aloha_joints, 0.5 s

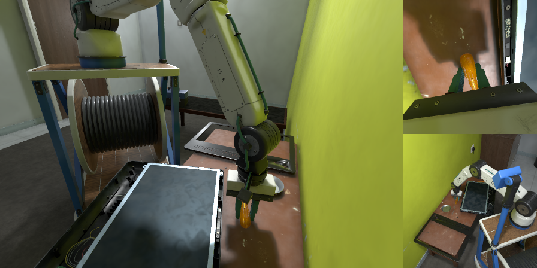R joints -27 77 70 0 33 58, 858 281 17, 0 0 -100, -53 -85 0, 26. Camera 1162 20 426, -84 35 -42, 38 93 2
[-0.463, 1.347, 1.221, -0.001, 0.575, 1.017, 0.24]

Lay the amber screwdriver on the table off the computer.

[-0.463, 1.350, 1.220, 0.000, 0.572, 1.017, 0.42]
